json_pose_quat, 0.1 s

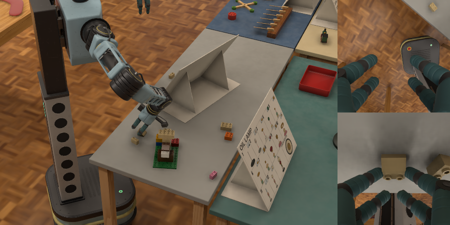R 197 -290 31, -37 34 -87, -68 -73 0, 26, tips 18 -21 131, 19 21 131, -19 12 129, -19 -13 129. L 392 250 311, 0 0 -100, -18 -98 0, 44, tips 18 30 131, 19 -30 131, -19 -30 131, -19 30 131. Base. Camera -258 -1931 1429, 27 74 -61, 94 -33 1
{"right": {"position": [0.197, -0.290, 0.031], "rotation": [0.094, -0.899, 0.353, 0.241], "gripper": 0.026, "thumb": [0.018, -0.021, 0.131], "index": [0.019, 0.021, 0.131], "middle": [-0.019, 0.012, 0.129], "ring": [-0.019, -0.013, 0.129]}, "left": {"position": [0.392, 0.250, 0.311], "rotation": [0.002, -0.996, 0.092, -0.001], "gripper": 0.044, "thumb": [0.018, 0.030, 0.131], "index": [0.019, -0.030, 0.131], "middle": [-0.019, -0.030, 0.131], "ring": [-0.019, 0.030, 0.131]}, "base": [0.000, 0.000, 0.000]}

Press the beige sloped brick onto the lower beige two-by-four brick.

{"right": {"position": [0.198, -0.292, 0.038], "rotation": [0.091, -0.904, 0.341, 0.243], "gripper": 0.010, "thumb": [0.018, 0.002, 0.120], "index": [0.019, -0.014, 0.112], "middle": [-0.019, -0.012, 0.113], "ring": [-0.019, 0.011, 0.113]}, "left": {"rotation": [0.002, -0.996, 0.092, 0.000], "ring": [-0.019, 0.029, 0.131]}}
